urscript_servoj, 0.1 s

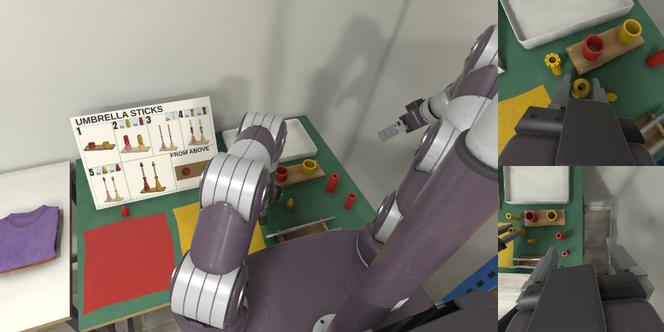R joints 52 15 20 105 49 36 -101, 390 -457 1051, 49 9 -87, 17 -99 0, 94. L joints -37 46 43 83 0 -37 -1, 466 -111 820, 57 -41 -71, -59 -80 -1, 39. Torso joints 743. Base. Camera -156 227 1680, 63 -26 -74, -33 -94 5
servoj([0.9138, 0.2541, 0.3563, 1.8278, 0.8486, 0.6229, -1.7683]) # right
rq_move(0) # right
servoj([-0.6378, 0.8101, 0.7507, 1.4403, 0.0085, -0.6388, -0.0088]) # left
rq_move(149) # left
set_torso([0.743])
set_base([0.000, 0.000, 0.0000])

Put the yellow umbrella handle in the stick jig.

servoj([-0.6380, 0.8091, 0.7512, 1.4414, 0.0088, -0.6391, -0.0089]) # left
rq_move(227) # left
set_base([0.000, 0.000, -0.0001])
